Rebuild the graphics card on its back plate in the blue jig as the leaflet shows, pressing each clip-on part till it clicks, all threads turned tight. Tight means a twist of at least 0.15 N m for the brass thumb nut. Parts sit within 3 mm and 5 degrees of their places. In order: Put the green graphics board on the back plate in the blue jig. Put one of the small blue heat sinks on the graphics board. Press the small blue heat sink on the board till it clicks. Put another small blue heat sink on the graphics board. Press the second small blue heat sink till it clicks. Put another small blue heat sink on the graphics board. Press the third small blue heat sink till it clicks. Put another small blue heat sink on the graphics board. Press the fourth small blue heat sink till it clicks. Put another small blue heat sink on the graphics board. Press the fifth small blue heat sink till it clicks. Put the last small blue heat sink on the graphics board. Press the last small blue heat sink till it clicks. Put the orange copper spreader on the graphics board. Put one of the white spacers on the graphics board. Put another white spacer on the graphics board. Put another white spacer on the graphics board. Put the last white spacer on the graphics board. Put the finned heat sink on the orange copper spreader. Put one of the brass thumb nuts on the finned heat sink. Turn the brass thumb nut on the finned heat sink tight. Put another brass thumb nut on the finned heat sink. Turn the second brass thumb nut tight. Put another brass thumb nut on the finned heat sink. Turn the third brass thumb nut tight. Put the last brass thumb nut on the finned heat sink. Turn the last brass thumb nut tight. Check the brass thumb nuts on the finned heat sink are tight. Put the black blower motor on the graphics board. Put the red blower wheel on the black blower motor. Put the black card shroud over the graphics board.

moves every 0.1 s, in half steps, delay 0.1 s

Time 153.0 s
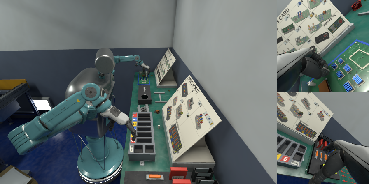C531 R477615355500600500593500462096t515488623i521606624m504606625e395599335 L516664616502600500400502502004t515462625i524445625m506443625e423614597

hold
hold
hold
Lt500497499i500501500m500501500
L500498500t501500500i500501500m500501500
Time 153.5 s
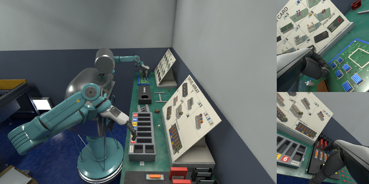C531 R477615355500600500593500462096t515488623i521606624m504606625e395599335 L516665615502600500400502502004t514462624i524445626m506442625e423614597

Lt500501500i500499500m500499500
L500494500t500502500i500498500m500498500
L500480500t500502500i500497500m500497500
L500464500t500503500i500497500m500497500
